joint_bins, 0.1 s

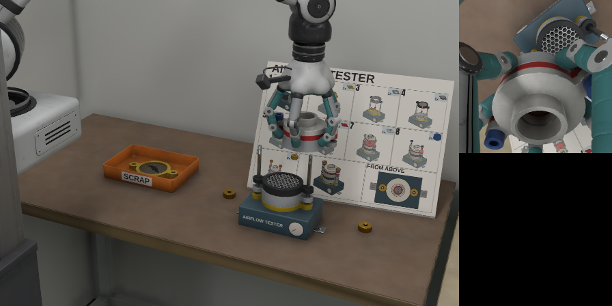R joints 57 32 96 0 52 -55, 368 -473 215, 0 -1 -100, 100 -4 0, 80, tips 0 -41 146, 42 -14 146, 30 41 146, -30 42 146, -43 -14 146. Torso joints 736. Camera -783 -767 690, 85 33 -40, 37 -93 2

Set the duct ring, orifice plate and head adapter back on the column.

125 126 133 128 125 131 105 128 128 128 128 128 128 128 128 128 128 128 128 128 128 128 128
